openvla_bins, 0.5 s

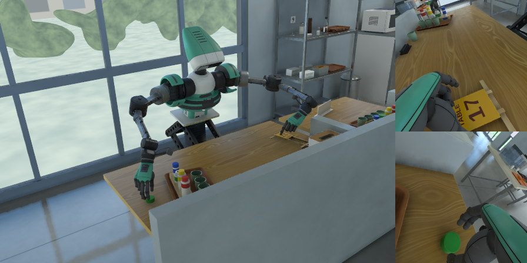R -219 279 1605, 5 92 39, -21 39 -90, 54, tips 15 12 125, 23 81 125, 6 81 125, -10 40 66, -22 39 59. L 542 -4 2148, -20 76 62, 75 -29 59, 72, tips 15 12 123, 15 -105 123, 6 -43 75, -10 -40 66, -22 -39 60. Base. Camera 913, -6 -92 -39

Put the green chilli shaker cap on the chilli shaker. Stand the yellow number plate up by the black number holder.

129 143 134 129 130 128 143 128 128 128 128 128 128 128 128 128 128 128 128 128 128 128 129 144 134 128 128 128 155 128 122 129 128 135 129 128 128 128 128 128 128 129 128 128 128 128 128
